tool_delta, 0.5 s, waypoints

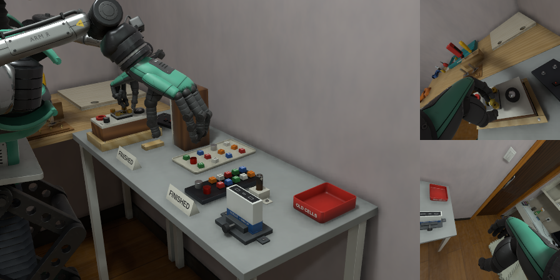R -66 302 767, 1 100 -1, 98 -1 -19, 60, tips 15 9 124, 21 84 125, 4 84 125, -12 85 122, -27 87 109. L -297 514 1574, 0 100 0, 79 0 -62, 24, tips 15 -27 124, 23 -66 125, 6 -66 126, -10 -40 66, -22 -39 59. Base. Camera 645, -1 39 92, 100 3 0

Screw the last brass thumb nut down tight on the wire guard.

R500499500500500500501t500499500i500500500m500500500r500500500l500500500 L501501510500500500499t500501499m500500500r500500500l500499500 B500500500
